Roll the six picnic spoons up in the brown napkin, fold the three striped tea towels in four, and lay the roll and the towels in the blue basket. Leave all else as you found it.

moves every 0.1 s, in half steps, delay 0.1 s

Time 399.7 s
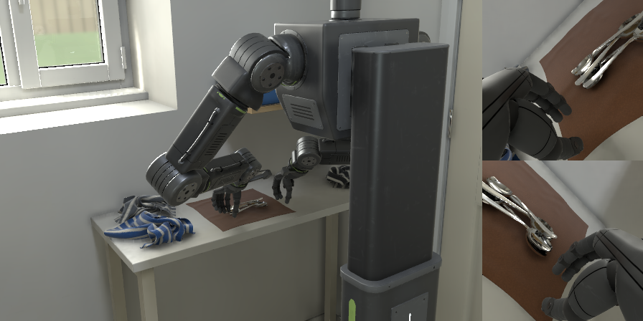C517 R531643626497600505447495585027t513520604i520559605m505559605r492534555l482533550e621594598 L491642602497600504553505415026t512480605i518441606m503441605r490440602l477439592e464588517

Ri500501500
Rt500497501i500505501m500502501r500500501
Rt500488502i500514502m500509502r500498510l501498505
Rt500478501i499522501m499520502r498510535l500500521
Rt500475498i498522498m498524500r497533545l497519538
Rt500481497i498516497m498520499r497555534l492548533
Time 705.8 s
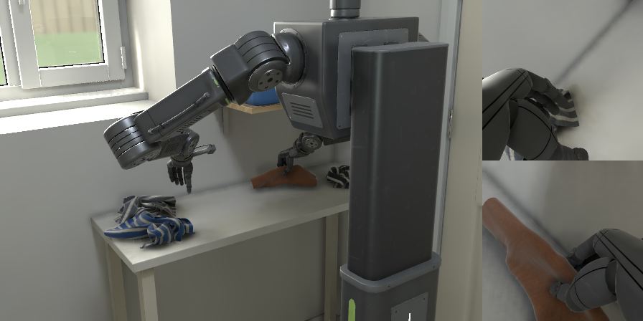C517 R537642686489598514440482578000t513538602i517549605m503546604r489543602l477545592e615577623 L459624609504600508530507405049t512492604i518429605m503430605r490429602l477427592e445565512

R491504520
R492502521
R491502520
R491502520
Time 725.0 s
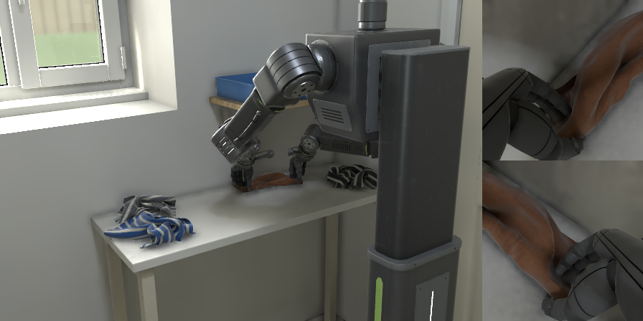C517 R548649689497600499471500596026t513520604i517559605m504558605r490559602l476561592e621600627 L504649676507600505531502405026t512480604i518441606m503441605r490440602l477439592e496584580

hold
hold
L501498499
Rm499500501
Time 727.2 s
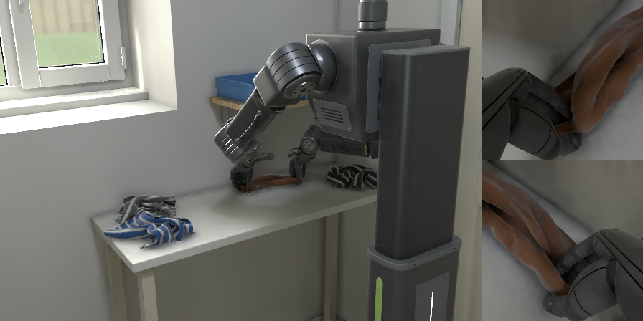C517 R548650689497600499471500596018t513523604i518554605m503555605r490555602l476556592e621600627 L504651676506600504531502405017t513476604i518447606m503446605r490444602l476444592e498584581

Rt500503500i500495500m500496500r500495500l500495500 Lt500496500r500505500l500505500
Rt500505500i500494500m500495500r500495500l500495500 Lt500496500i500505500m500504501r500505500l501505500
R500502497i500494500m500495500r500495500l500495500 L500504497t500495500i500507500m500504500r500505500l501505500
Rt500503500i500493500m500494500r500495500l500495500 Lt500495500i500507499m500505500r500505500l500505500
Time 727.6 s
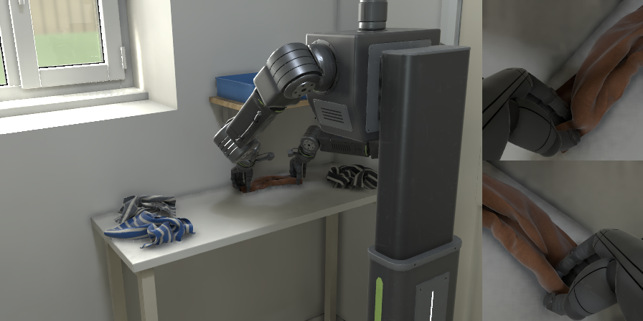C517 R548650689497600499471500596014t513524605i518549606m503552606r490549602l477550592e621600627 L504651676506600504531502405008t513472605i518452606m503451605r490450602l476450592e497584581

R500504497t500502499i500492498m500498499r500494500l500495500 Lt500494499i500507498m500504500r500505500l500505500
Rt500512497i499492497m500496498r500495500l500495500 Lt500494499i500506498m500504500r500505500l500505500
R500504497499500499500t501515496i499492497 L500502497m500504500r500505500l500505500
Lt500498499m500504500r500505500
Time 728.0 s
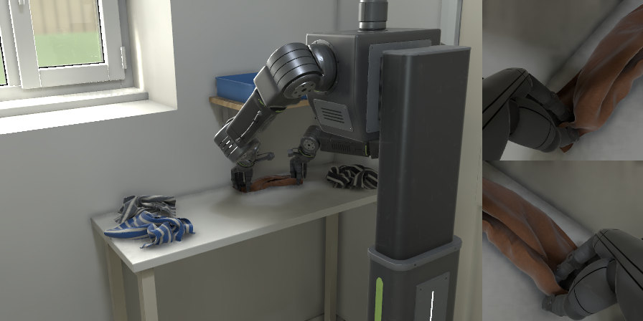C517 R548650689496600499471499596013t512522605i518545606m503550605r490542603l476544592e621600627 L504651676506600504530502405001t512470605i518458605m504456605r490456602l477456592e498584581

R501502499t502516496m501496499 L500504497m500505500r500504500
Rt502517496i499492497 Lm500505500
Rt502518495i499491496 Lt501488497i499503499m500501499
R500504497t503518495i499490497m500495498 Lt503474489i498510495m500503497
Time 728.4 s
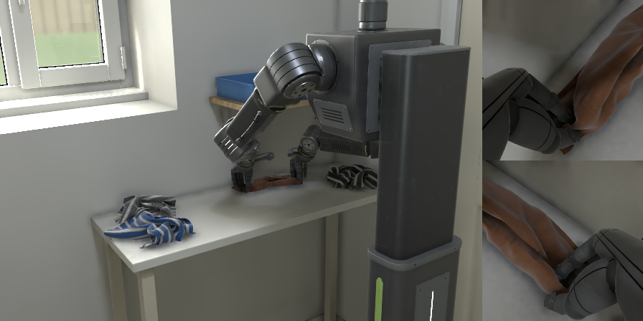C517 R548650689497600499471500596011t511524605i518546606m504550606r490541602l477542592e621600627 L504651676506600504530502405000t512472605i518459605m503460605r490461602l476460592e498584581

Rt503519494i499489496 Lt505462480i497517491m501507495
Rt503520494i499488496 L500502497t506461477i498520489m501509495
R500504497t503521493i499487495m500494497r500499500
Rt503522493i499486495m500493497
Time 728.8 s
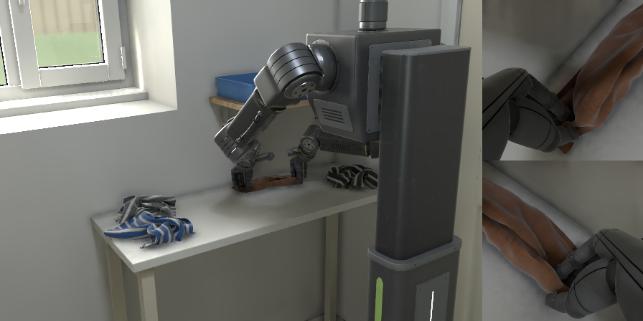C517 R548650689497600499471500596010t511526605i518547607m504550606r490541602l477542592e620600627 L504651676506600504531502405000t513469605i518457605m505458605r490462602l476460592e498584581

R500504497t503523492
Rt504524491i497485494m500493497 L500504497
R500502497t504524490i496483493l500499500
Rt505524490m501492497r500499500
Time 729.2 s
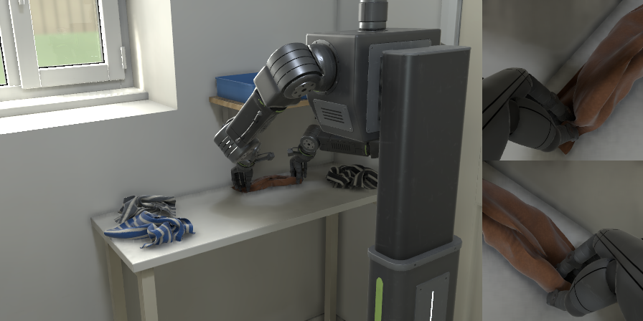C517 R548650689497600499471500596007t511529605i519547607m503549606r490540602l477542592e620600627 L504651676506600504531502405000t513469605i518457606m505458605r490462602l476460592e498584581

Rt505525490i502482493
Rt505525489i503481493
Rt505527488i503480492m500492496
Rt505528487m500491496
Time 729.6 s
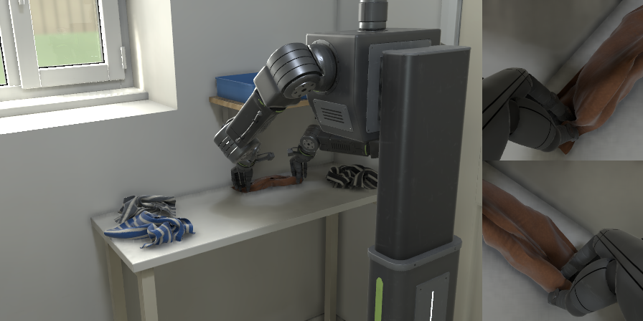C517 R548649689497600499471500596006t510529604i514547607m504548606r490539603l477541592e620600627 L504651676506600504531502405000t513469605i518457606m505458605r490462602l476460592e497584581

Rt506529487i499479491l500499500
Rt506530486
Rt507531485i499480491m500490496
Rt507533484
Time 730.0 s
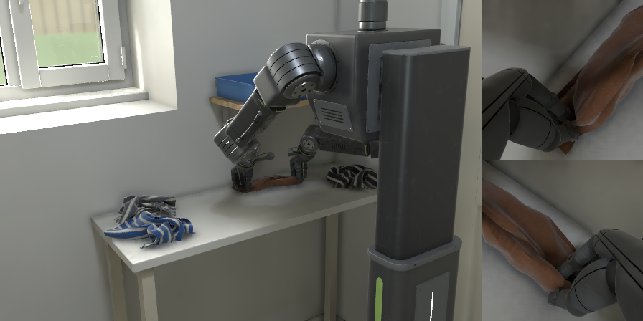C517 R548650689497600499471500596005t510529604i518545606m504548605r490539603l476540592e620600627 L504651676506600504531502405000t513469605i518457606m505458605r490462602l476460592e497584581

Rt507534483i498479490m499489495r500499500
Rt507535482
Rt508536481i498478489
Rt508537480i498477489m501489495
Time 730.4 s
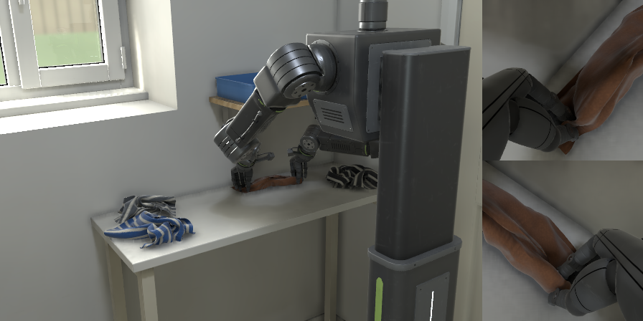C517 R548649689497600499471500596005t510529605i518544606m503548605r490539603l476540592e620600627 L504651676506600504531502405000t513469605i518457606m505458605r490462602l476460592e497584581

Rt508538479i497477488m502488495
Rt508539478i497476488
hold
hold
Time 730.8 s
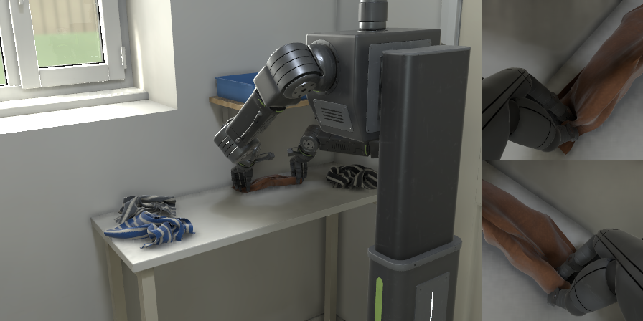C517 R548650689497600499471500596004t510528605i518543606m505547605r490538603l476540592e620600627 L504651676506600504531502405000t513469605i518457606m505458605r490462602l476460592e497584581

L500502497
R503498494501498501500 L503498492500496500500
R507494490504496502500 L505494485503494500500
R510492488506494503500m499488494 L506490478504492502500
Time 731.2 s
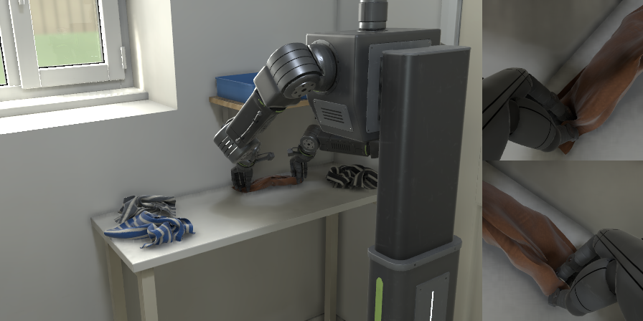C517 R548650689497600499470500596004t509528605i518543606m505547605r490538603l476540592e621600627 L504651676506600504531502405000t513469605i518457606m505458605r490462602l476460592e497584581

R510490488506492503500 L508488473506492503500
R509492486504492502500 L511490473
R510494488504492502500 L511492473503494503500
R510496488504494502500 L511496473501494501500
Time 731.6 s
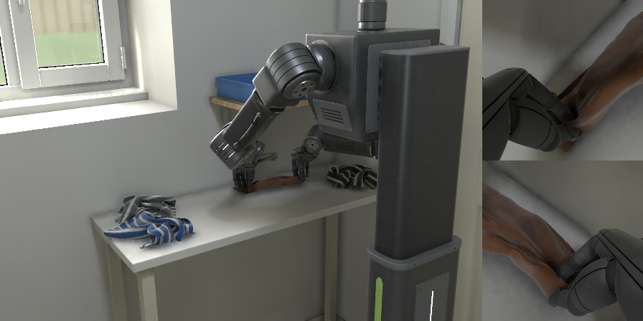C517 R549648688496600502467497594004t509529605i518543606m506547605r490538603l476540592e625601626 L505649672505600507535505406000t513468605i518457606m505458605r490462602l476460592e495587576

R509496486503494500500 L511498473501492501500
R509496486503494500500 L511498473500494503500
R509496486503492500500 L513498473500494503500
R510498488503492500500 L512496475500494503500
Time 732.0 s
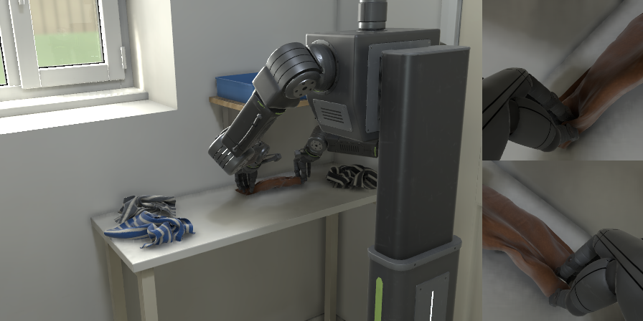C517 R551648686495600504463495593004t508529605i518542606m506547605r490538603l476540592e628601625 L507649668503600508539506408000t513468605i518457606m505458605r490462602l476460592e494589572

R510498485503492500500 L512498475501494501500
R510498485503494500500 L511498473501494501500
R509498486501494501500 L512498475503494503500
R509498486501494501500 L513498473500494503500
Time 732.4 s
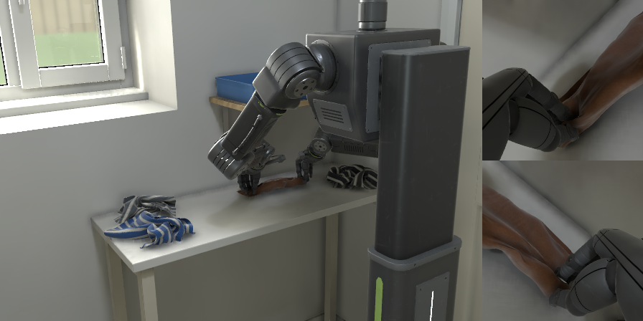C517 R553648684495600505459493591004t508529605i518542606m506547605r490538603l476540592e631601624 L509649664501600508542507409000t513468605i518457606m505458605r490462602l476460592e494592568

R510500488501492501500 L513498473500494503500
R510500488503492500500 L512498475500492503500e499506487
R510500488503492500500 L512500475501492501500
R509500486501492499500 L512500475501492501500
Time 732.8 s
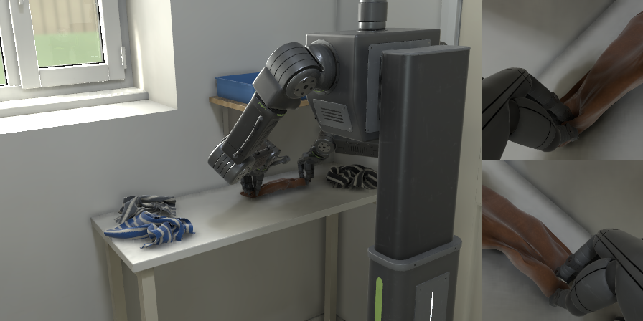C517 R554648682494600506455492589004t508529604i518542606m506547605r490538603l476540592e635601623 L511649660499600509545508411000t512468605i518457606m505458605r490462602l476460592e494593565

R509500486501492499500 L512500475499492501500
R507498487501492499500 L512500475499492501500
R507500487501494499500 L513500473499492501500
R507500487500494500500 L513500473499494501500
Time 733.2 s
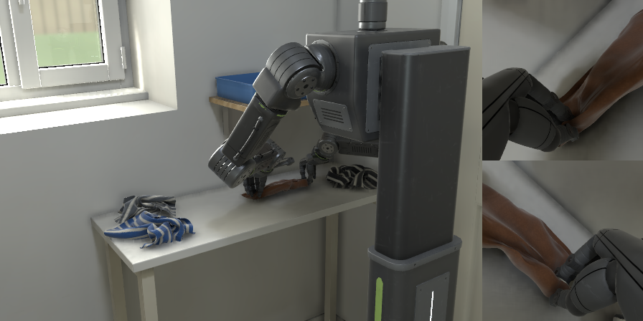C517 R556648680495600507451491587004t508529604i518542606m506547605r490538603l476540592e637600623 L513649656498600508549508413000t512468605i518457606m505458605r490462602l476460592e495595563

R507500487500494500500 L513500476499494501500
R507498490500494500500 L509502483
hold
hold
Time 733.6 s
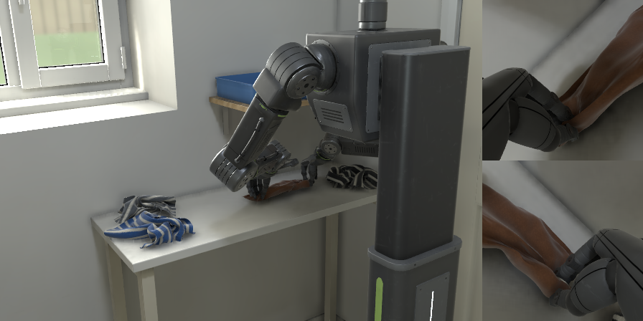C517 R557648678495600507448491585004t508529604i518542606m506547605r490538603l476540592e640600622 L515649652497600508553508415000t512468605i518457606m505458605r490462602l476460592e495597561

L500498497
R499498499
hold
hold
hold
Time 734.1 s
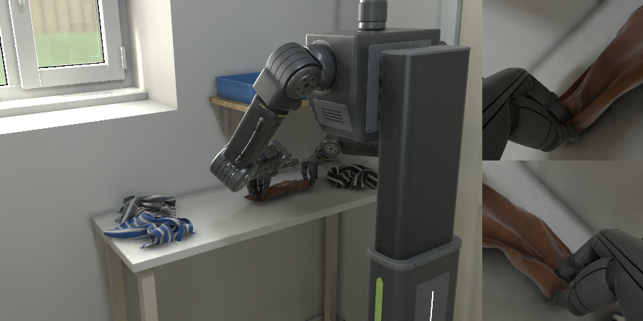C517 R557648678495600507447491585003t508529604i518542606m506547605r490538603l476540592e640600623 L515649652497600508553508415000t512468605i518457606m505458605r490462602l476460592e496597560

R497498497
hold
hold
hold
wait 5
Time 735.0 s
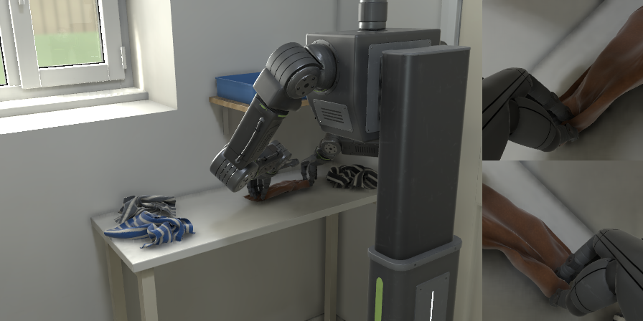C517 R557648678495600507447491585003t508529604i518542606m506547605r490538603l476540592e640600623 L515649652497600507553508415000t512468605i518457606m505458605r490462602l476460592e496597560

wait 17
R501500499499500499500 L499500499
R503502497497500497500 L497502497499500499500
R503504497496500496500 L496504496497500497500
L495504494
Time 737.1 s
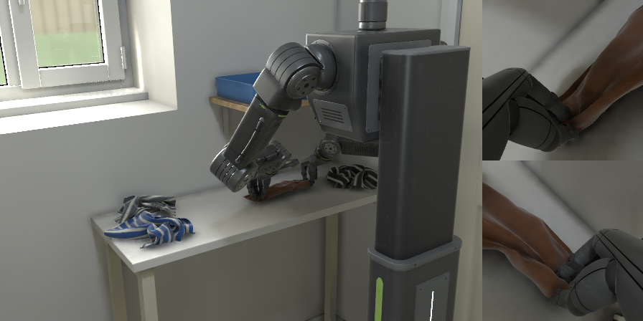C517 R557649678496600506447492585003t507529604i518542606m506547605r490538603l476540592e639600623 L515649652497600507553508415000t512468605i518457606m505458605r490462602l476460592e496597560

R501500499497500497500 L496504496
L497502497499500499500
hold
hold
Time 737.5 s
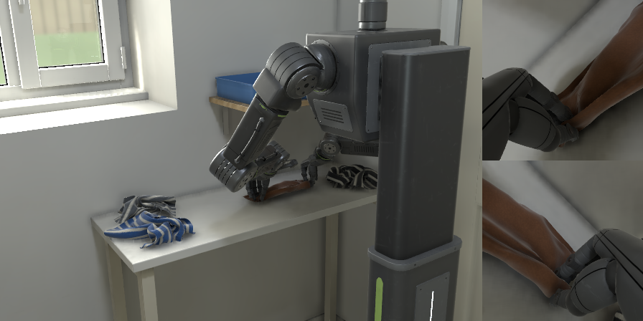C517 R557649678498600504447495585003t507529604i518542606m506547605r490538603l476540592e639600623 L515650651498600506553506415000t512468605i518457606m505458605r490462602l476460592e495596560

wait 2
Rt510538479i497479489 Lt505464479
Rt508527488i498491496m498493497r499506500l499506501 L500500497t503475488i499511495m499502497r499494501l499495501
Rt506505497i500507500m498505499r499515501l498515501 Lt501498498i500494500m498490500r499486501l498485501
Rt505491500i501516500m498511500r499522501l500519500 Lt500513500i499484500m499484500r500480500l499479501
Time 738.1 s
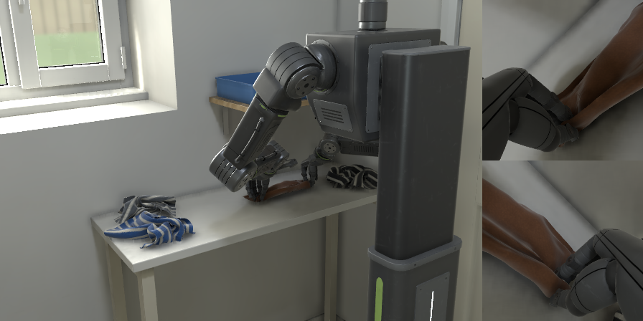C517 R557649678498600504447495585004t507529604i518543606m506547605r489540603l476541592e639600623 L514650651499600506553506415000t513468605i518457606m505458605r489460602l476459592e495596560

Rt505487501i501516499m499511500r500516500 Lt500517500i498483500m499487500r500486500l501486499
Rt503486501i500514499m498511500r501509499 Li499486499m499489500r501493499
Rt501493501i499506500m499505500l501505499 Lt500506500i500494499m500495500r500495499l502496499
Rt500499500i500501500m499501500 Li500499500
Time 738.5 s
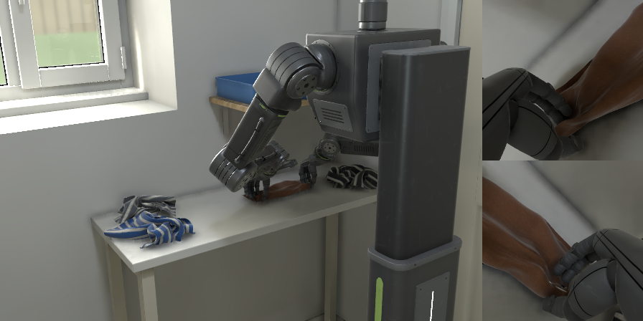C517 R557649678498600504447495585028t513519605i518560605m504560605r489560603l476560592e639600623 L514650651499600506553505415027t513481604i517440605m503442605r489442603l476441592e495596560

Rm500499500 Lr500497500
Ri500499500
hold
hold
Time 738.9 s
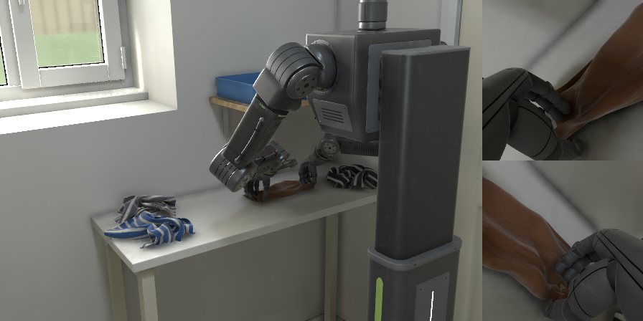C517 R557649678498600504447495585031t513518605i518561605m503561605r489561603l477563591e639600623 L514650651499600506553505415030t513482604i517439605m504439605r489439602l477438592e495596560

R501490499503500503500r500501500 L500488497501500501500l500499500
R503480500506500503500t499499500l500501500 L497478497503500503500t500501500i500499500m500499500r500499500
R501472501507500504500 L496470496506500503500
R501472501507500504500t499500500 L494468497507500504500t500500501r501500500
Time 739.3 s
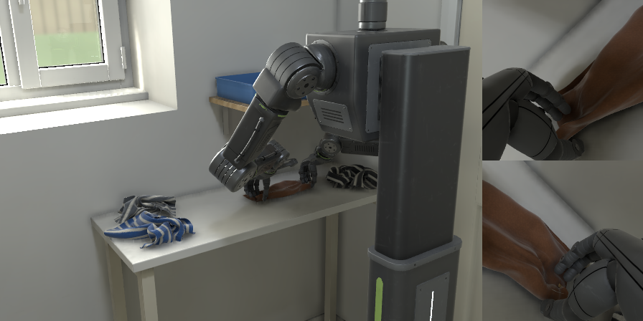C517 R557648678497600506447493585031t513518605i518561605m503561605r489561603l477563591e640600623 L514649651498600506553506415031t513482604i517439605m504439605r489439602l477437592e495596560

R498472504507500504500 L494470500507500504500t500499500r500501500
R498474507507500504500t500502500i500499500r500497500l500497500 L491472503507500504500t500498500i500502500m500502500r500502500l500501500e489492503
R497476511507500504500t501506499i500497499m500498499r500496500l500496500 L490474507507500504500t500494499i500504499m500501500e489490505
R494478514507500504500t500502500i500498500m500498500r500498500l500498500 L487476510507500504500t500498500i500502500m500501500r500502500
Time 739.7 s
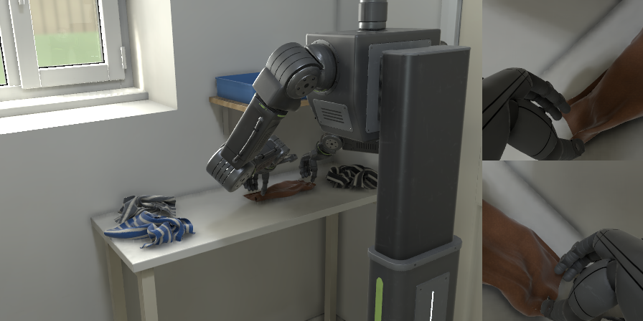C517 R557643679494599510448489584031t512518605i518561605m503561605r489561603l477563591e641599623 L513644651496599510553511416030t513482605i517439605m504439605r490439602l477437592e493596559

R492480515507500504500t501506499i500497500m500498500 L486476511507500504500t500495499i500503500m500501500l500502500
R492480515507500504500t500499500i500500501 L486478511507500504500t501488497i500506499m500503499
R495486510 L490484507506500503500t500499500i500501500m499500500
Ri500501500 Lt500505501i500498500m500501500
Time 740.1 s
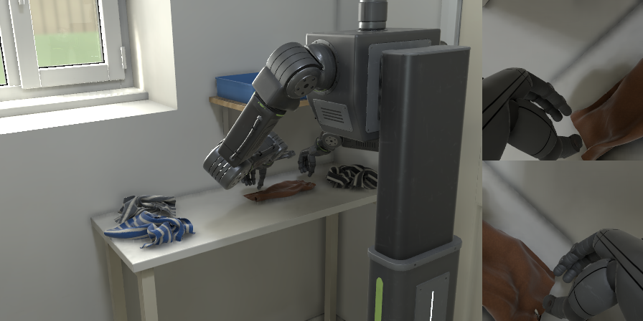C517 R556640682491599514448484584023t513523604i518558605m503559605r489559603l477561591e641599624 L511640654493599514552516416021t513475603i517443605m504441605r490441602l477439592e491594560

Lt499508502m500500501
hold
hold
R493502507t500502500i500498500r500499500l500499500 L497502506499500499500t500499500
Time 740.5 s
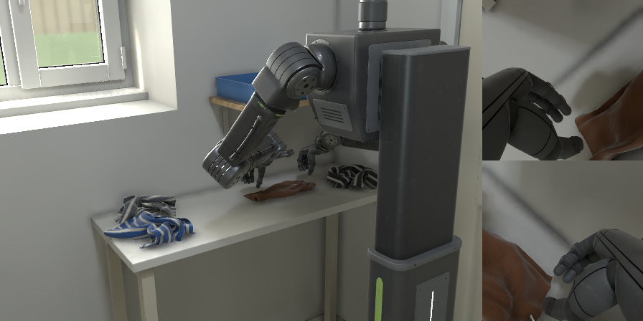C517 R556639683491598515448483584026t513520604i518559605m503559605r489559603l477561591e641599624 L510639654492598515552517416026t513480605i517442605m503441605r490441602l477439592e491594560

R485504517497500497500t501507499i500496499m500498500 L495506515496498498500i500501500m500501500r500501500l500501500
R481506524t500502500i500498500m500499500 L491510522494498497500
R479506525494498497500t500507498i500496499m500497499r500499500l500499500 L492510524493500496500m500501500r500502500l500501500
R481506524494498497500t499497501i500501500m500499500 L492512524493500496500i500501500m500501500r500501500
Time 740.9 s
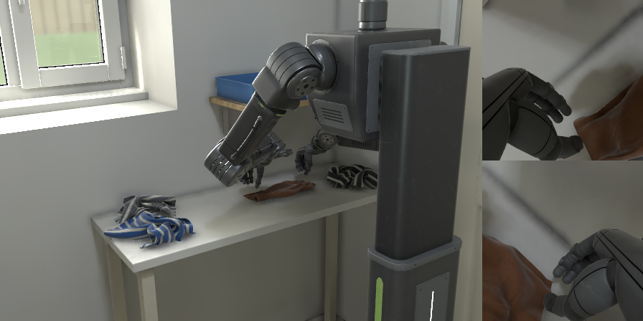C517 R553640686492599513448485584020t513524604i518556605m503558605r489558603l476560591e638598626 L509640657493599513553514416024t513479605i517442605m504442605r490442602l477440592e492594562

R481508524494500497500t500497501i500501500m500501500 L492510521493500496500t500499500m500501500r500501500l500501500
R484512521493500496500m500500501 L492514518493500496500t500495499i500501500
R482516519492500494500 L494516517492500494500t500499500
R485520517489500491500 L492520515490500493500
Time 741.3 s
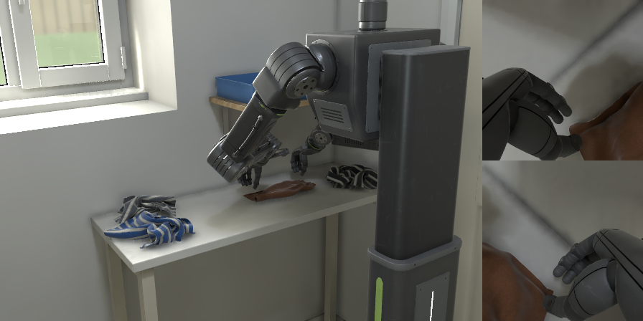C517 R550642690494599509447489584022t513522604i518556605m503557605r489558603l476559591e632598629 L508643661496600508553509416021t513476604i517443605m504443605r490443602l477441592e494592566

R487522512486500491500 L495522513490500493500
R494514508 L497516506492500494500
R497506503 L499508501t500501500
hold
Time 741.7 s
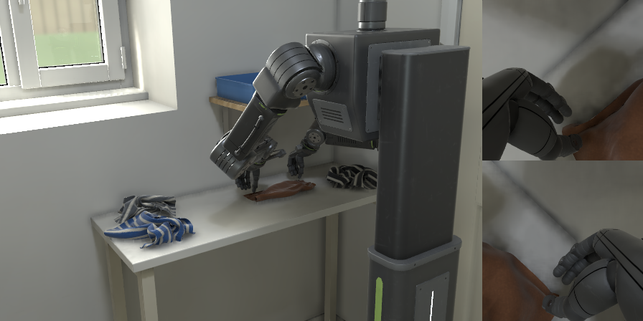C517 R548646692499600502447497585022t513522605i518556605m503556606r489558603l476559591e627596633 L507646663500600503553502415021t513477605i517444605m504443605r490443602l477441592e495591570

hold
hold
hold
R501504499499500499500 L500502497
R501508499 L500506497
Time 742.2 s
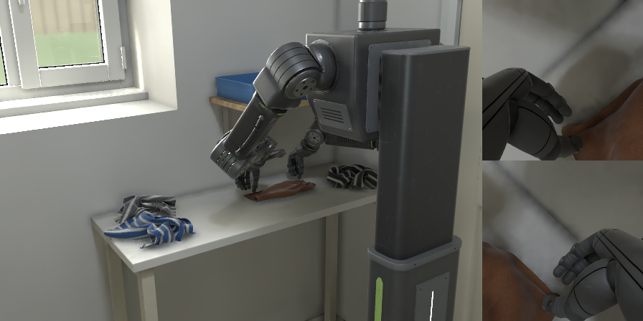C517 R548646692499600502447497585022t513522605i518556605m503556606r489558603l476559591e626596633 L507646663501600502553502415022t513478604i517444605m504443605r490443602l477441592e496591570

R500510497 L500508497
R500510497499500499500 L501510499
R500512497 L501510499
R501512499499502499500 L501510499499502499500
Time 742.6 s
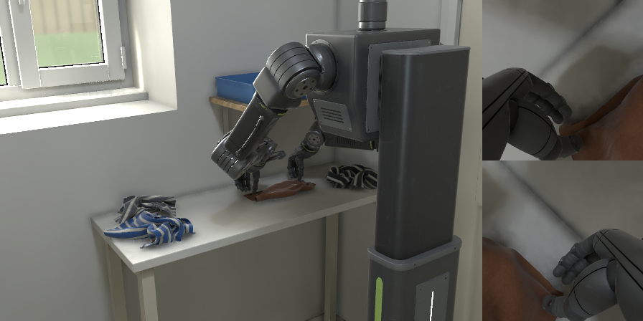C517 R548648692500600501447499585022t513522605i518556605m503556606r489558603l476559591e626596633 L507648663501600502553502416022t513478604i517444605m504443605r490443602l477441592e496592570

R501512499 L500510497
R501510499 L500508497
R500506497499500499500 L500506497
R500502497e497494508
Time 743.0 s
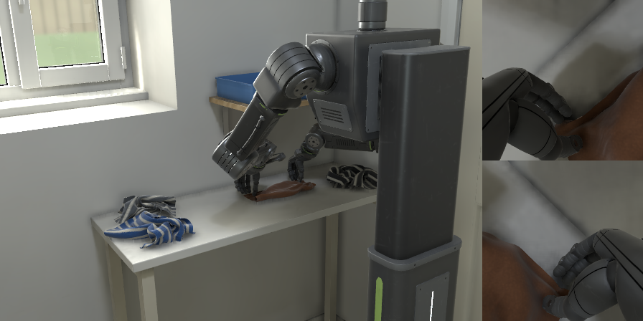C517 R549650692500600501447500585022t513522605i518556605m503556606r489558603l476559591e625597632 L507650663501600501553501415022t513478604i517444605m504443605r490443602l477441592e497592570

hold
hold
hold
R502500496500500503500 L502500496499500501500
R503502494 L502502496497500500500
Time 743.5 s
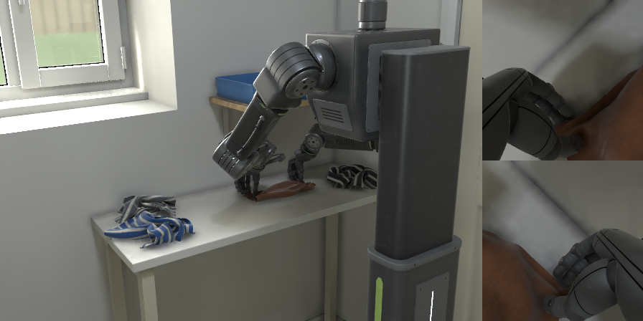C517 R549650692501600500447500585022t513522605i518556605m503556606r489558603l476559591e625596633 L507650663501600501553501415022t513478604i517444605m504443605r490443602l477441592e497592570

R504502493 L502502496
hold
hold
hold
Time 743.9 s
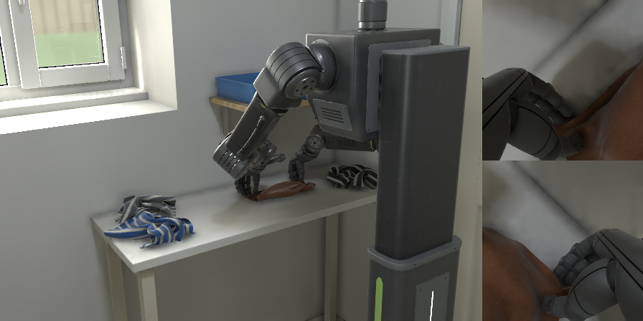C517 R549651692499600500447500585022t513522605i518556605m503556606r489558603l476559591e626596633 L507651663501600500553500415022t513478604i517444605m504443605r490443602l477441592e497592571

hold
Rt499500500
R500500500 L500500497
R500502500 L500502497
R500504497 L500506497
R500504497 L501506499
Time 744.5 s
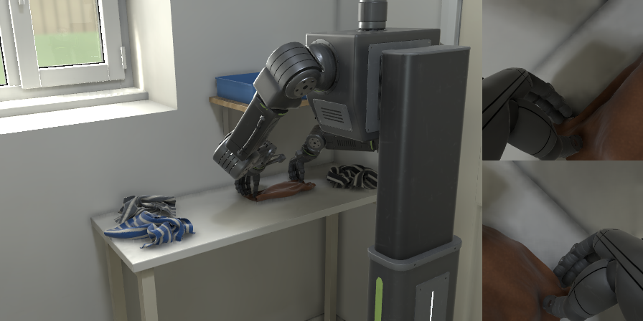C517 R549651692499600500447500585022t512522604i518556605m503556606r489558603l476559591e625596633 L507651662501600500553499415022t513478604i517444605m504443605r490443602l477441592e497592571

L500508497
hold
Rt500499500 L499506499
Rt500502500i500498500m500497499r500496500l500497500 L499504499t500499500i500502500m500503500r500502500l500503500
Rt500504500i500496500m500494499r500494500l501495500 Lt500496500i500504500m500505500r500505500l500505500
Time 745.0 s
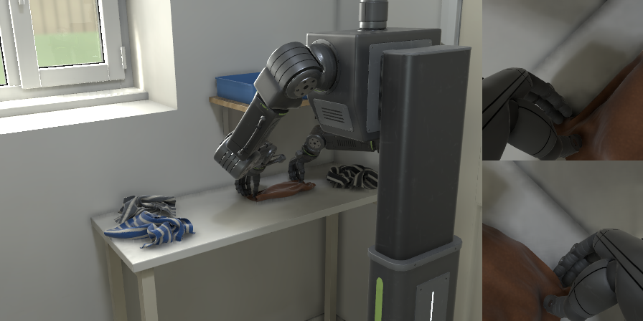C517 R549651692499600500447500585021t512523604i518556605m503556606r489558603l476559591e625596633 L507651662501600500553499415021t513477604i517444605m504443605r490443602l477441592e497592571

Rm500495500r500494500l501495500 Lm500505500l500505500
Rt501504500i500496500m500496500r500494500l500495500 Li500504500m500505500r500505500l500506500
Rt501504500i500496500m500496500r500494500l500496500 Lt500496500i500504500m500505500r500505500l500506500
Rt501504500i500496500m500495500r500494499l500496500 L500504500t500496500i500504500m500505500r500505500l500506500
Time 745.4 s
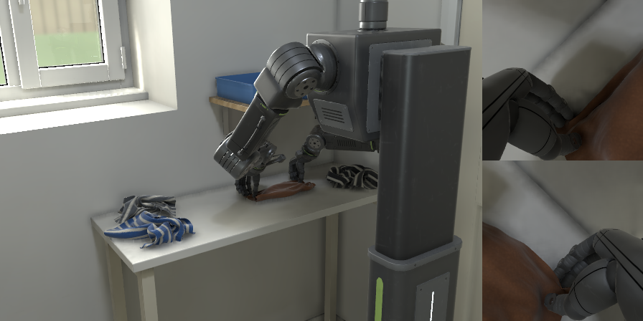C517 R549651691499600500447500585014t512525604i518552605m503551605r489551603l477554591e625596633 L507651662501600500553499415015t513476604i517448605m504449605r490448602l477447592e497592571

R500502500t500505500i500496500m500495500r500494499l500496500 Lt500495500i500504500m500505500r500505500l500506500
Rt500505500i500496500m500495500r500494500l500496500 Lt500495500i500504500m500505500r500505500l500506500
Rt500505500i500496500m500495500r500495500l500496500 L500502497t500494500i500505500m500505500r500505500l501506500
R500504500t500506500i500495500m500495500r500495500l500495500 Lt500494500i500505500m500505500r500505500l501506499
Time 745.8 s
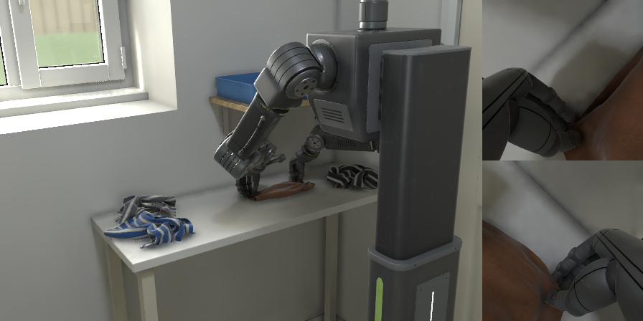C517 R549651691499600500447500585005t512529605i518548605m503545605r489543602l477549591e625596633 L507651662501600500553499415007t512473605i517452605m504455606r490454602l476454592e497592571

Rt500506500i500495500m500495500l500495500 L499504499t500493500i500505500m500505500r500505500
R501504499t500505500i500495500m500495500l500495500 Lt500492499i500506499m500505499r500505500
R501504499t500502499i500494498l500495500 Lt500494499i500506498m500504499
Rt501512496m501496498 L499504499t501487496i500506498m500504498
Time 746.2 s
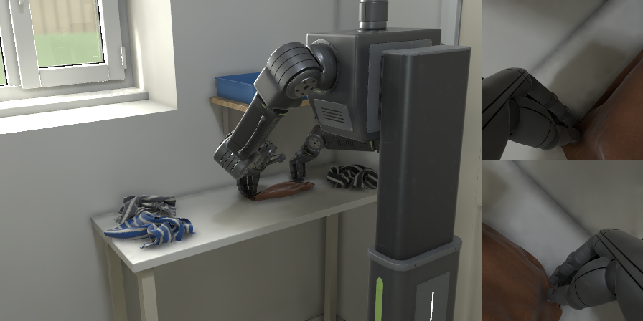C517 R549651692499600500447500585000t512531606i518544606m503541606r489539602l476543592e625596633 L507651662501600500553499415000t513470606i518457606m503459606r489460602l477460591e497592571

Rt503528489i498488495m501492495 Lt503472488i499513494m501507496
R501502499t505540479i497482491m502489493 Lt505461478i498519490m501511493
Rt506542475i498480489m502488493 Lt506459475i498522488m501511493
Lt507460476
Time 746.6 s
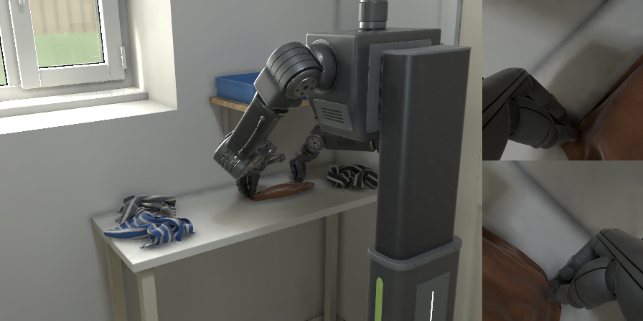C517 R549651692499600500447500585000t511533605i515542605m502539606r489538602l476540592e625596633 L507651663501600500553499415000t511468605i515457606m504461605r490462602l477460591e497592571

Ri498478488
R501504499
Rt505539476 Li497522489
hold
